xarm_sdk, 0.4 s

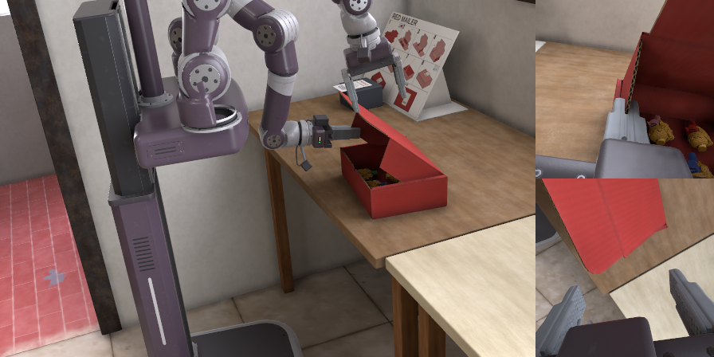R 428 -199 295, 19 0 -98, 97 -14 19, 94. L 438 48 121, 99 0 -15, 0 -100 0, 2. Base. Camera 24 -1465 754, 10 90 -43, 98 -16 -11
right.set_servo_cartesian([427.5, -199.4, 294.8, 168.9, -1.4, 82.1])
right.set_gripper_position(850)
left.set_servo_cartesian([437.7, 48.0, 121.2, -179.2, -81.3, -0.9])
left.set_gripper_position(20)
base.move(0.0, 0.0, 0.0)

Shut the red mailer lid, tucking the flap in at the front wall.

right.set_servo_cartesian([453.6, -132.3, 284.3, 170.3, 0.3, 89.7])
left.set_servo_cartesian([437.8, 48.2, 120.9, -180.4, -81.2, 0.3])
left.set_gripper_position(2)
base.move(-0.1, 0.1, 0.0)
